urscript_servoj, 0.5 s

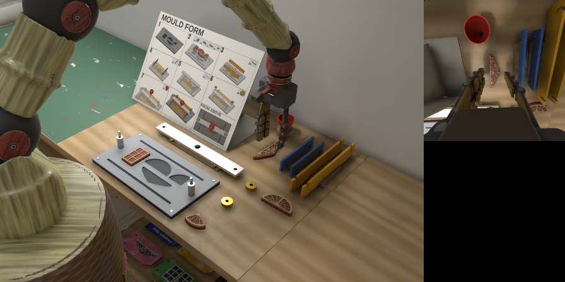R joints -34 39 27 70 0 43 -7, 596 380 57, -1 0 -100, 64 -77 -1, 51. Torso joints 255. Base. Camera 319 -649 834, 8 79 -60, 100 -10 1
servoj([-0.5890, 0.6808, 0.4777, 1.2264, 0.0072, 0.7577, -0.1151])
rq_move(156)
set_torso([0.255])
set_base([0.000, 0.000, 0.0000])

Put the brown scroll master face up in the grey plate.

servoj([-0.5872, 0.7001, 0.4884, 1.2221, 0.0069, 0.7316, -0.0859])
set_base([0.000, 0.000, 0.0001])
